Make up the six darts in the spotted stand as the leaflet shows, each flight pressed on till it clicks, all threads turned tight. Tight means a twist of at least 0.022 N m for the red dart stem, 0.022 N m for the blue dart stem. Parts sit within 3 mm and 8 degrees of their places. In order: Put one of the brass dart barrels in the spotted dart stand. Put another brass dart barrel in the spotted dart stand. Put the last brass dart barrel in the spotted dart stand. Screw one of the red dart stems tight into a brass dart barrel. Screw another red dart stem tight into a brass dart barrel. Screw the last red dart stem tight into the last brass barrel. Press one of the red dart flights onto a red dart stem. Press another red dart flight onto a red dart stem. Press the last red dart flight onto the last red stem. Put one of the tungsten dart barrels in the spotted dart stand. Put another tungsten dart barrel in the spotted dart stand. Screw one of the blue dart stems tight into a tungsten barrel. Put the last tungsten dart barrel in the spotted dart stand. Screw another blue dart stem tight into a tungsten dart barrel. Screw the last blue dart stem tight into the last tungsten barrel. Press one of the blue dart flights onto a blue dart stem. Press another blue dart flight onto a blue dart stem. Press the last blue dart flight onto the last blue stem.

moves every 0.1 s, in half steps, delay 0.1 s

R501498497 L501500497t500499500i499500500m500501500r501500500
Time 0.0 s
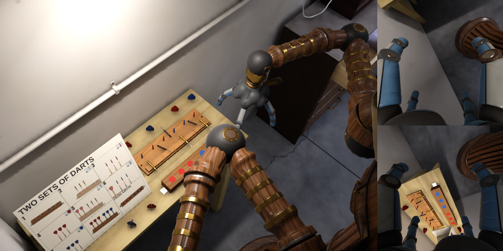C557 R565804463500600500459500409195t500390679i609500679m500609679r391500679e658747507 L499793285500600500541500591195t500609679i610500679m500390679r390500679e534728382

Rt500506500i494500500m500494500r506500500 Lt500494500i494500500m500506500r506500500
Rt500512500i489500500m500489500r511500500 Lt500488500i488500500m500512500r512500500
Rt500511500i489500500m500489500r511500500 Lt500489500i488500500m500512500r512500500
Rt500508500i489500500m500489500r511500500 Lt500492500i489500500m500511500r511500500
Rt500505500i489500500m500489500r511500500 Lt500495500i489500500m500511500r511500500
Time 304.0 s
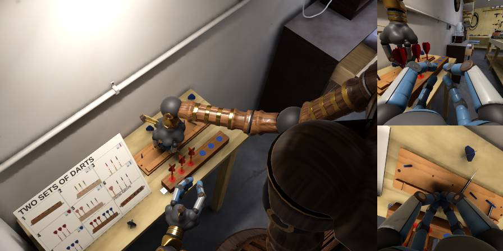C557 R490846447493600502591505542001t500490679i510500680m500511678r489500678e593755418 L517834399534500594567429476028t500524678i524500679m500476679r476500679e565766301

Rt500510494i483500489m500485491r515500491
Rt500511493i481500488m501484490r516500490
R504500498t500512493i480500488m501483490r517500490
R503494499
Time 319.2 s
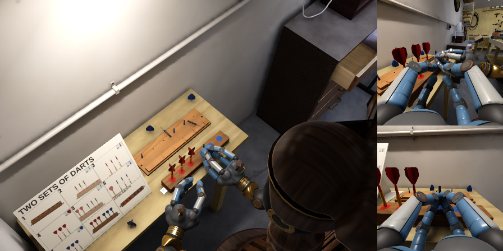C557 R529838438426489566541571557000t500490679i511499680m501509678r490500678e648766386 L517834399534500594567429476028t500524678i524500679m500476679r476500679e565766301

Rt500494500i506501499m499507501r494500500
Rt500495501r495500501
Rm499507502
Rm499507503
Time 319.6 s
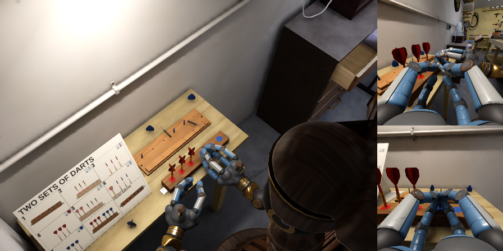C557 R529838438426489566541571558008t500484679i516500678m501512677r485500678e648766385 L517834399534500594567429476028t500524678i524500679m500476679r476500679e565766301

R502500501m499508503r497500501
Rm499508503
Rm499508503r498501501
Rm498508504
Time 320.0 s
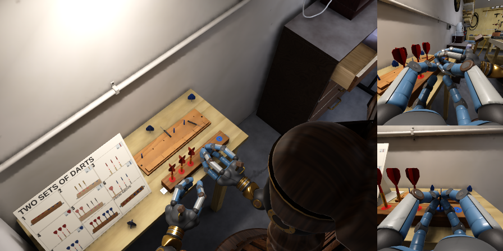C557 R529837437426489566541571557012t500484679i516500679m501515678r483500679e649766385 L517834399534500594567429476028t500524678i524500679m500476679r476500679e565766301

Rm498508504
Rm498508504
R508498498t500496500i504500501m498512503r494500501 L503498495498502506500
R516490491m498513503 L507494486497506518500
R524484490506500492500i503500500m498512502r497500500 L513488470497514537500
R528480498515500474500m498506500r500500499 L520480453492524560500
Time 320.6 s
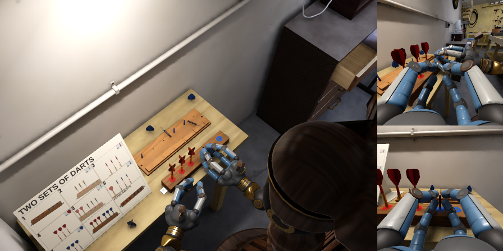C557 R530836436426490566542570558025t500480679i520500679m499525681r479500680e653765382 L518834397537504593572436474028t500524678i524500679m500476679r476500679e568766299

R526482515527498451500m500496498r501500499 L506472453491534579500
R518488541539496430500m501493498 L477468467493540588500
R507496556539490422500m501493498 L448464488494542589500
R496498558526482431500m501496499 L431464505493544588500
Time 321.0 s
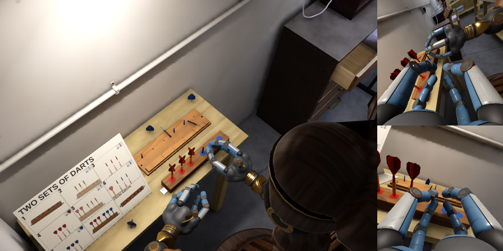C557 R535834442424507565563533570024t500480679i520500679m499523679r479500679e664761370 L516829388548535581588485455028t500524678i524500679m500476679r476500679e570764292

R488500552510476444500 L425466516491546584500
R480500550491472457500 L427468525489548580500
R474498545477472467500 L430472531486552576500
R464498541481466465500 L430476541483556573500
